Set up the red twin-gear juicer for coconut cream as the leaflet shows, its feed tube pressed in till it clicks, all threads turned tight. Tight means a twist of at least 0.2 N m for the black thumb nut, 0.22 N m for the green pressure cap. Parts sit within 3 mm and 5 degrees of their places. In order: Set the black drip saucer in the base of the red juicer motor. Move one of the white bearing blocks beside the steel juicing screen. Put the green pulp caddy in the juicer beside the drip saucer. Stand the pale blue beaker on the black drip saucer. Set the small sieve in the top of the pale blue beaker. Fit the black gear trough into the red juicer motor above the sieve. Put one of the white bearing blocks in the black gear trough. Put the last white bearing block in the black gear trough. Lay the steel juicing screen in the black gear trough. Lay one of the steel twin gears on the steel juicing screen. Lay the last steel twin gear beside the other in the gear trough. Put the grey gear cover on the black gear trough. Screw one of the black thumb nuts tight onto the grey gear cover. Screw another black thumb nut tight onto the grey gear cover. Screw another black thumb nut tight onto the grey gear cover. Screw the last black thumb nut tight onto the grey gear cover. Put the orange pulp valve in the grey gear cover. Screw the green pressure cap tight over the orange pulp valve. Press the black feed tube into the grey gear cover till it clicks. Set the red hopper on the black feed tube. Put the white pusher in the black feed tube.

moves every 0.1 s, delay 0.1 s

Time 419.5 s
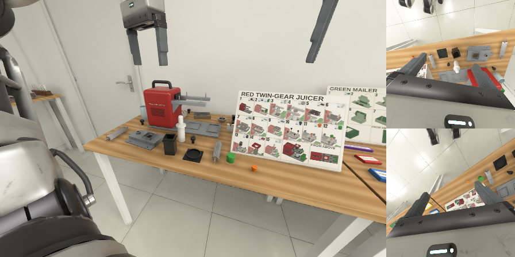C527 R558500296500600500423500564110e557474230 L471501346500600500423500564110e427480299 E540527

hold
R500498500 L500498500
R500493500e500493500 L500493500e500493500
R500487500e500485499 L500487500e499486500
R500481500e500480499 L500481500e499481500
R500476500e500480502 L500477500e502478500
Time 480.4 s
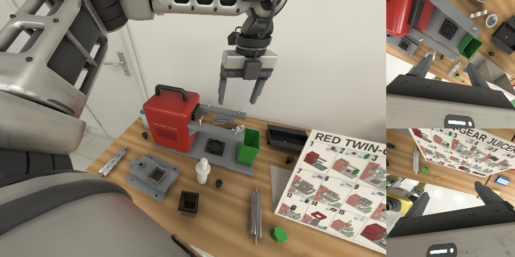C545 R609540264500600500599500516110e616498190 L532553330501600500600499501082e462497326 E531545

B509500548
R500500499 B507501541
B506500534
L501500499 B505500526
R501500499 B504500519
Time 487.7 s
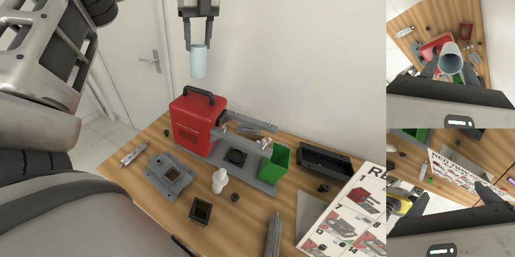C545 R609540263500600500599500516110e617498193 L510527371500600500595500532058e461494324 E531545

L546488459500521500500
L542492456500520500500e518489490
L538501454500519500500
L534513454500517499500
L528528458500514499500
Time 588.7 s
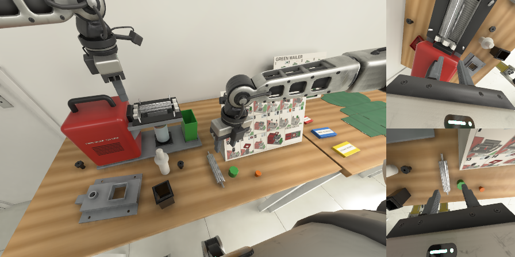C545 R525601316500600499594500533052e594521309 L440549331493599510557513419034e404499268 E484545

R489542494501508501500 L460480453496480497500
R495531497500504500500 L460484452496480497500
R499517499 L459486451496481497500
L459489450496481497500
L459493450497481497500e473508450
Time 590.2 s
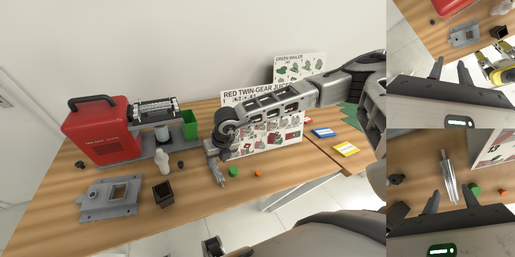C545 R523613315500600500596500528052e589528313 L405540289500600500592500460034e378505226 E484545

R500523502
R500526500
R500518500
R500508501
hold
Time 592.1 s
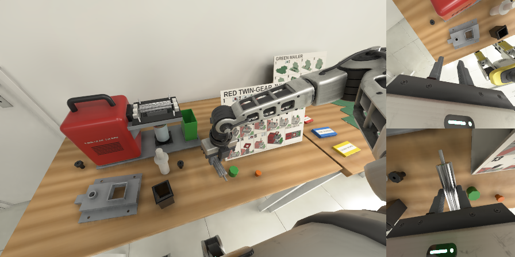C545 R521605317503600501590497544030e586523313 L405540289500600500592500460034e378505225 E484545

R483442511502477497500e488469501
R483446511502477497500e485470501
R482447511503477497500e486473500
R482449511503477497500e487475499
R481452511503477498500e485478499
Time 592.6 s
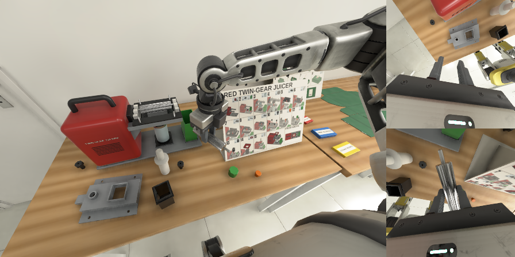C545 R512577322506600508563490577030e579508314 L405540289500600500592500460034e378505225 E484545

R477456514504477498500e482481500
R473461516504477498500e477484501
R467469519504478499500e471488503
R462477523504478499500e467492504
R457486525504477499500e462498505
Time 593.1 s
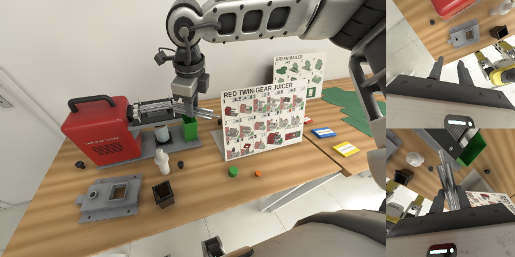C545 R496559332504599516525483595030e565501315 L405541289500600500592500460034e377505225 E484545

R454493527504477500500e460503505
R451499528504477500500e458507504
R451505528504478501500e457511503
R455514525505479501500e462515502
R464521521504481501500e470518502
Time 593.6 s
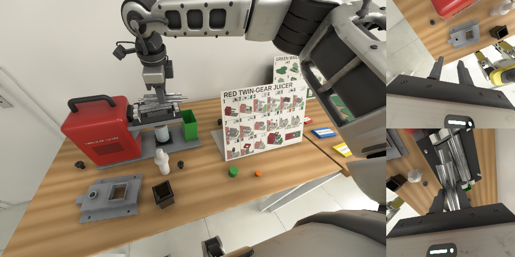C545 R468562347495597523480476595030e543506316 L405541289500600500592500460034e378505225 E484545

R479525513503488501500e484516502
R492524506502494501500
R499515501
hold
hold
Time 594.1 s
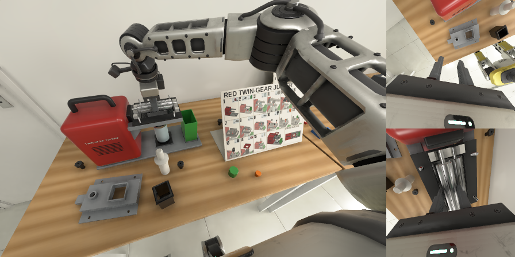C545 R465570349492597525472474593030e538512317 L405541289500600500592500460034e378505225 E484545

hold
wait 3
R500502500
R499506500
R500508499
R500506499
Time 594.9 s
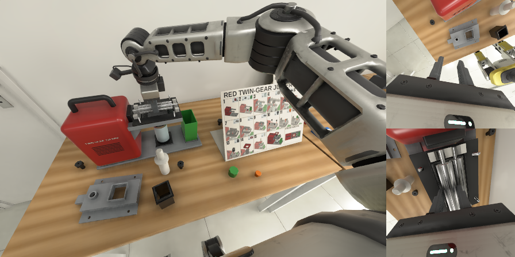C545 R464573349492597524472474593030e538513318 L405541289500600500592500460034e378505225 E484545

R500503500
R500501500
hold
hold
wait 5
R500499499500500500510
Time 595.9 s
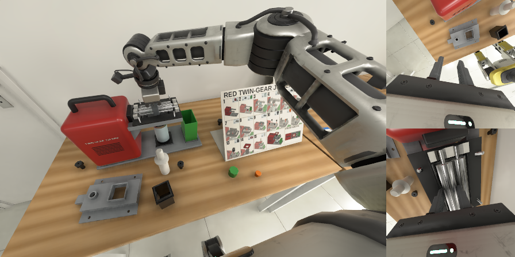C545 R464575349492597525472474593030e538514318 L405541289500600500592500460034e378505225 E484545

R500499499500500500504
hold
hold
R500496500
R500486500
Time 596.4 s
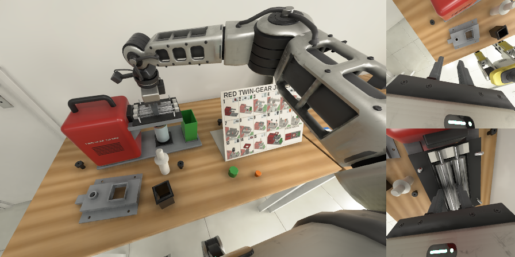C545 R464574349492597525472474593034e538513318 L405541289500600500592500460034e378505225 E484545

R501480497500497499500
R504480491500493499500
R509483481500487500540
R517485468500480501540
R522490458500475500540
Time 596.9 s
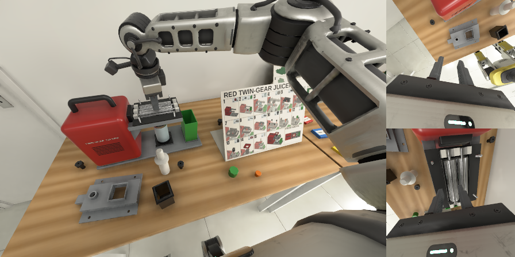C545 R468564341488597523455474586064e547508318 L405541289500600500592500460034e378505225 E484545

R523495454500473500516
R520501459499475500500
R515504469499480500500
R510505481499487499500
R504503491
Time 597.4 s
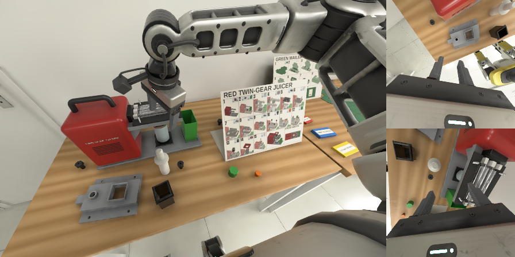C545 R478564323480596517426474562080e561508318 L405541289500600500592500460034e377505225 E484545

hold
hold
hold
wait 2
R500501501
hold
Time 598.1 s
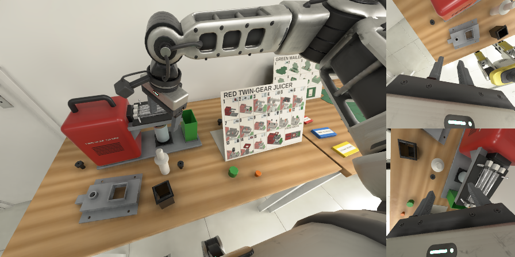C545 R478564322480597516425474561080e561508318 L405541289500600500592500460034e377505225 E484545

hold
hold
B500500504
B500500514
B500500528
R499500499 L499500499 B500500542
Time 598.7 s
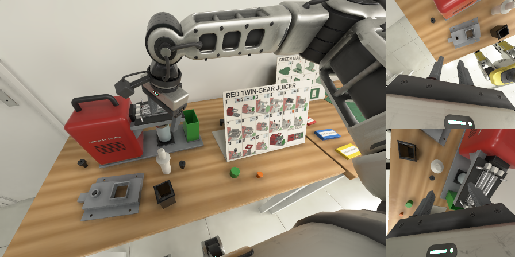C545 R478564323480597516425474561080e561508318 L405541289500600500592500460034e377505225 E484545

B500500554
R499500499 L499500499 B500500564
R499500500500499500500 B500500570
B500500573
L500500499 B500500573
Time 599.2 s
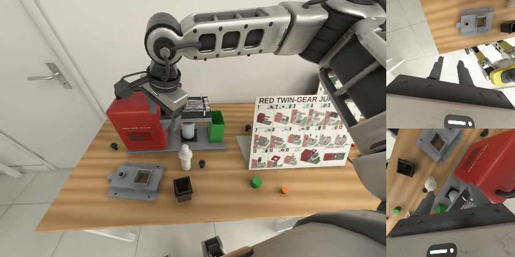C545 R478564322480597516425475561080e564508316 L405541289500600500592500460034e378505229 E484545

B500500569
B500500562
B500500552
L501500501 B500500540
B500500526
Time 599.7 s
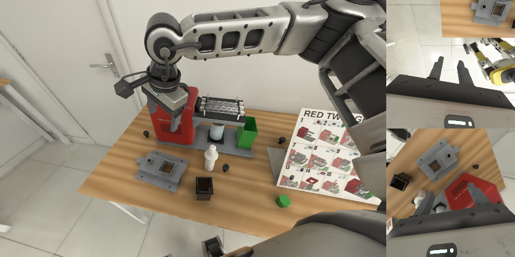C545 R478564322480597516425475561080e562508317 L405541289500600500592500460034e378505226 E484545

R501500500 B500500511
L501500501
hold
R501500500500501500500
R500500500e501496499
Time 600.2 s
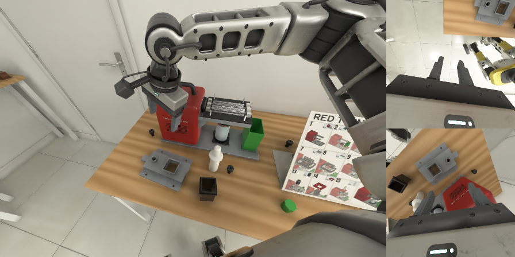C545 R478564322480597516425474561080e561508318 L405541289500600500592500460034e377505225 E484545

hold
hold
hold
R500511497499497498500
R500524494497494496500
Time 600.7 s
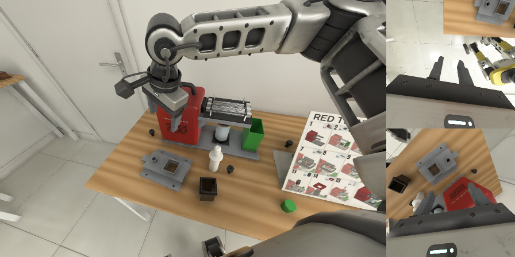C545 R478566322481597515424476560080e560508318 L405541289500600500592500460034e377505225 E484545

R500538492496492494500
R501547491495490493500
R501553489495488492500
R501554489495487492500
R501554489496488492500
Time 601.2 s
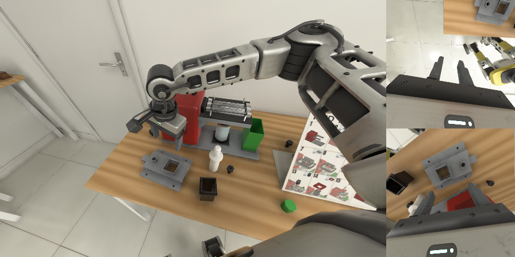C545 R478594316494600503410493543080e553521321 L405541289500600500592500460034e377505225 E484545

R501551491497490492500e480524501
R500541495498494495500e485519500
R500529498e491513500
R501515499e497507500
R500505499500500500500
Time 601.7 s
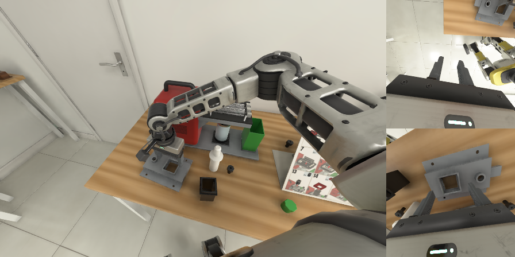C545 R479610314500600500407500537080e546530321 L405540289500600500592500460034e377505225 E484545

hold
hold
hold
R500507500
R501515500500499500500
R501521500
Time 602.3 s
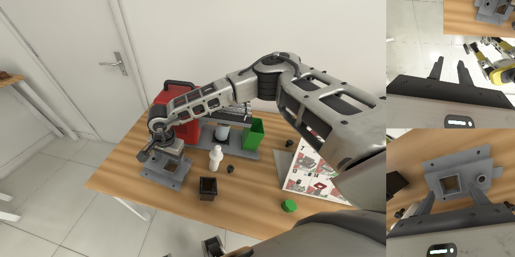C545 R479612314500600500407500536080e545532321 L405540289500600500592500460034e378505225 E484545

R500522501
R500516500
R500507500
R500502500
hold
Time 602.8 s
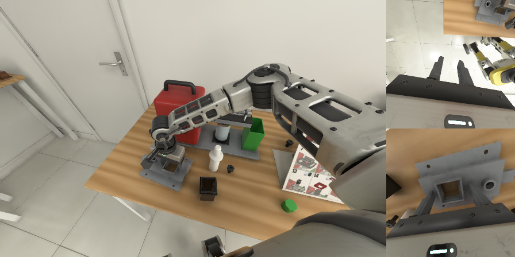C545 R479620314500600500407500536080e544536320 L405540289500600500592500460034e378505225 E484545

hold
R500500500500500500460
R500500500500500500460
R500500500500500500460
R500500500500500500490
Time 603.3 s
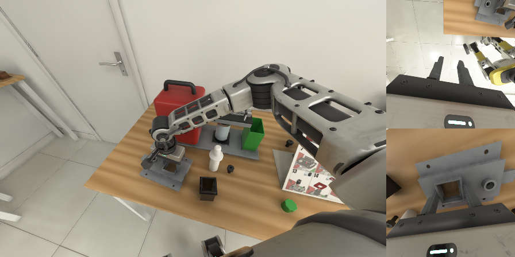C545 R479620314500600500407500536057e544536320 L405540289500600500592500460034e378505225 E484545

R500500500500500500490
R500500500500500500490
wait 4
R500486499500503500500
R501471498500507500500
R504456496500515501500
R509449491500523500500
R512447488500527500500
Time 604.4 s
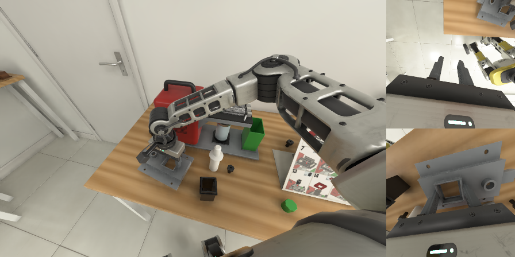C545 R480606313500600500414500551057e549526321 L405540289500600500592500460034e378505225 E484545

R515450486500527500500
R518454485500527500500
R521457485500528500500e521473495
R524461485500528500500e524473493
R525463486500528500500e525474491
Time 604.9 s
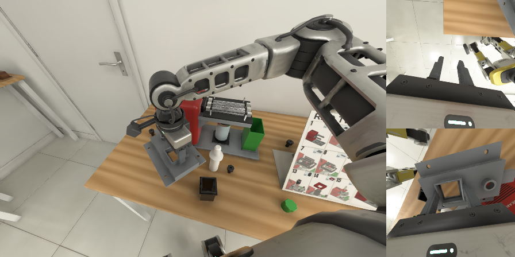C545 R491580304500600500455499589057e561512319 L405541289500600500592500460034e377505225 E484545

R526463488500528500500
R525462492500528500500
R524462496499528500500
R522462500499528500500
R520462505500527500500
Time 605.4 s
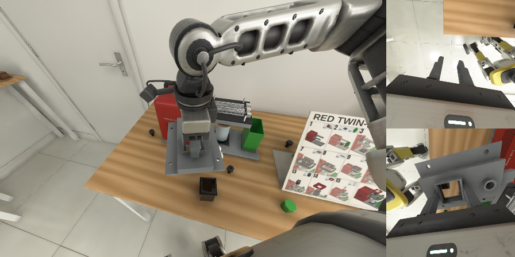C545 R504560301500600500506500600057e576502312 L405541289500600500592500460034e377505225 E484545

R519463510500527499500
R519467517500528499500
R519472524501528500500e519491486
R518478531501528500500e516493488
R517481535500527500500
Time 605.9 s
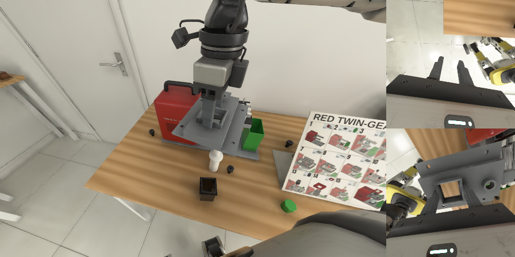C545 R514545309500600500550500587057e586496305 L405541289500600500592500460034e377505225 E484545

R515483539500527500500
R514484541501527500500
R513485542501528499500
R513487542501528499500
R513493541500527499500
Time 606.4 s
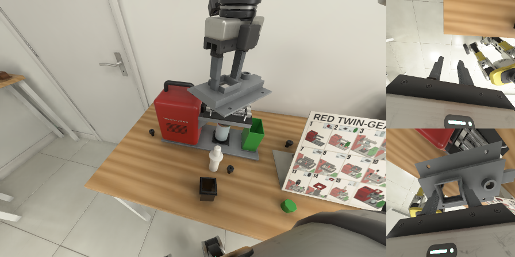C545 R521536331500600500587500550057e587496305 L405541289500600500592500460034e377505225 E484545

R513502538500527500500
R512517531501527500500e499504503
R510531524501527500500e502508503
R508543516501527499500e505513504
R505550509500525499500e506517505
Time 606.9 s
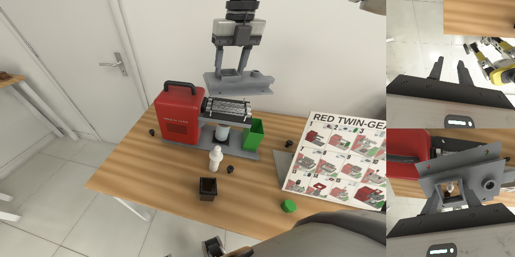C545 R528547348500600500600500495057e586500307 L405541289500600500592500460034e377505225 E484545

R503546503500518500500e505515504
R501534501500510500500
R500517500500504500500
R500505499
hold
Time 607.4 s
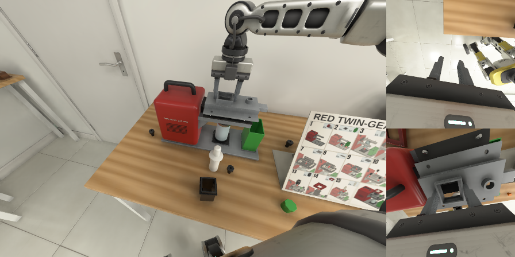C545 R529563349500600500597500477057e588505308 L405541289500600500592500460034e377505225 E484545

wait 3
R500499500
hold
hold
R500500507500500499500
R501500515
R501500518
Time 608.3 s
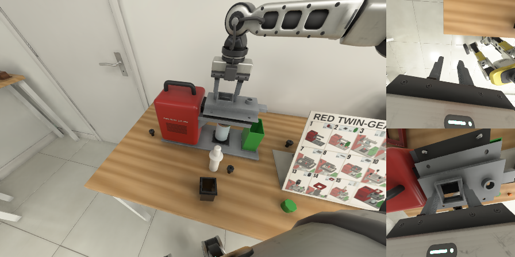C545 R529563351500600500597500477057e586505309 L405541289500600500592500460034e377505225 E484545

R501500517501500500500
R501501510
hold
R500501500
R500503500
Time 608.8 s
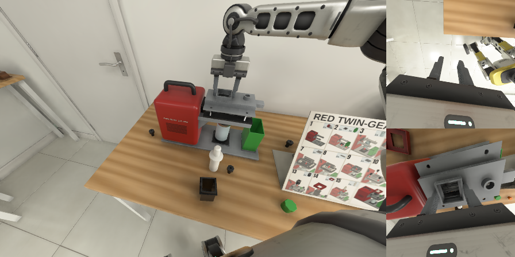C545 R529563357500600500597500477057e584506310 L405541289500600500592500460034e377505225 E484545

R500504500
R500505500
R500505499
R501504499
hold
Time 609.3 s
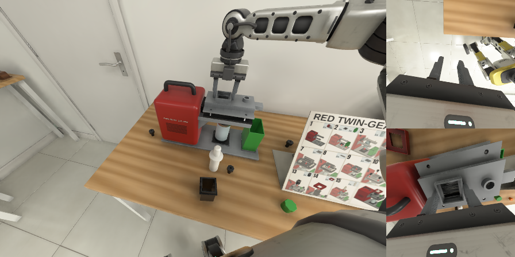C545 R529566357500600500597500477057e585507311 L405541289500600500592500460034e377505225 E484545

R500500500
hold
hold
R500499501
R500500501500499499500
R500502500
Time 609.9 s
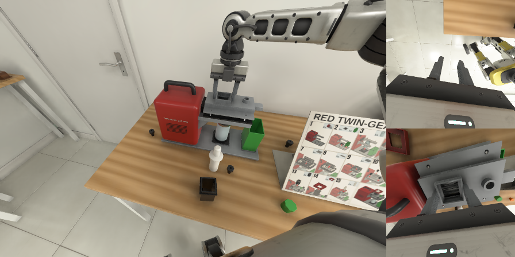C545 R529567357500600500597500477057e584507311 L405541289500600500592500460034e377505225 E484545

R500505500
R500506501
R500506501
R500506501
R500505500
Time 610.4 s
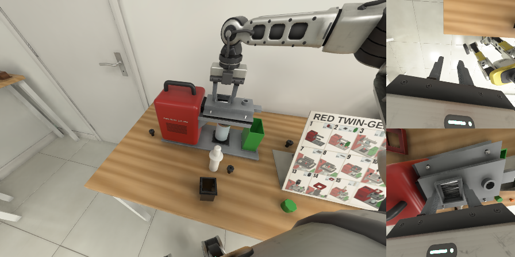C545 R529570357501600500597499477057e584508311 L405541289500600500592500460034e377505225 E484545

hold
hold
R500501501500500500511
hold
R500501500
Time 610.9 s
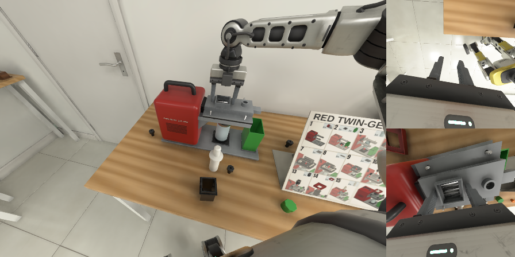C545 R529571357500600500597500477068e584509311 L405541289500600500592500460034e377505225 E484545

hold
R500494500500499500500
R500482500
R500472499500493500500
R500469499500482500500
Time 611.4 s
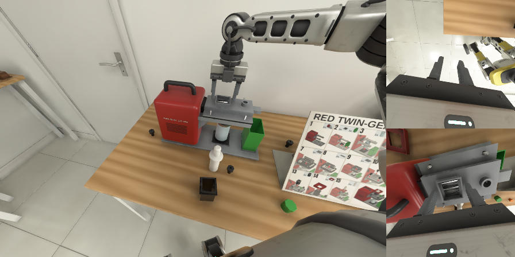C545 R529562357500600500599500485068e584507311 L405541289500600500592500460034e377505225 E484545

R501470498500472500500
R501470495500467500500e501488495
R502472491500465500480
R502477486500464500500
R504483482500464500500
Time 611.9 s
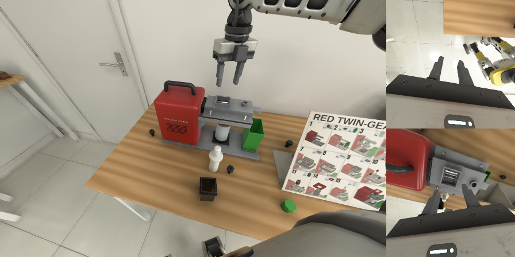C545 R530548352500600501588500547048e586502308 L405541289500600500592500460034e377505225 E484545

R504488478500464500500
R505493475500464500500
R505498473500464500500
R505502473500464500500
R505505474499464500500e514505492
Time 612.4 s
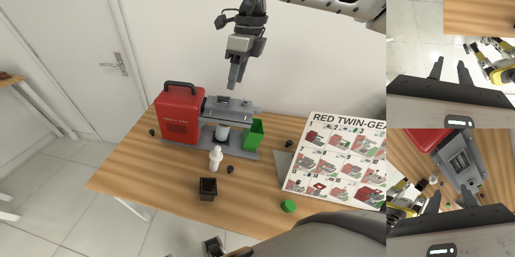C545 R533546340499600501546499589048e594504304 L405541289500600500592500460034e377505225 E484545

R504509476499464499500e513505492
R504513478500463500500e512509494
R504517480500464500500e512511495
R504519481499464500500e511511495
R503521481499464500500e510511495
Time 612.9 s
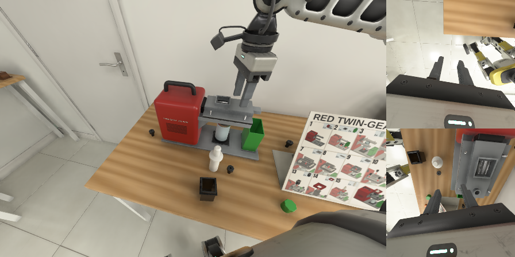C545 R535554327500600500472500596048e601509300 L405541289500600500592500460034e377505225 E484545

R503521482500464500500
R503522483500464500500
R503523484499464500500
R503524485500464500500
R503524486500464500500
